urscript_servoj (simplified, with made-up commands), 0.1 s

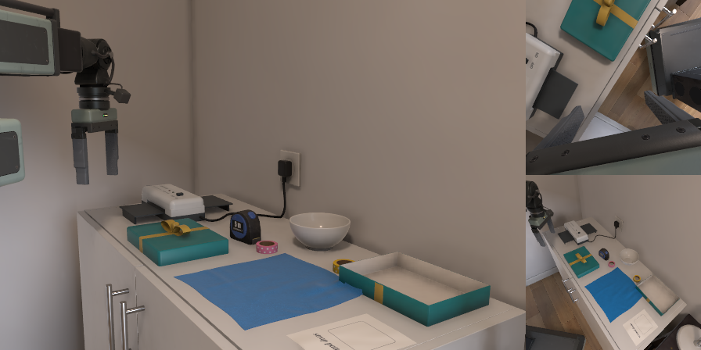R joints -91 69 0 -90 91, 36 589 141, 0 0 -100, 0 -100 0, 110. Torso joints 697. Camera 638 -398 330, -22 96 -17, 97 23 0
servoj([-1.5937, 0.069, -0.0002, -1.5708, 1.5936])
rq_move(0)
set_torso([0.697])

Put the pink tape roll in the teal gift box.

set_torso([0.669])
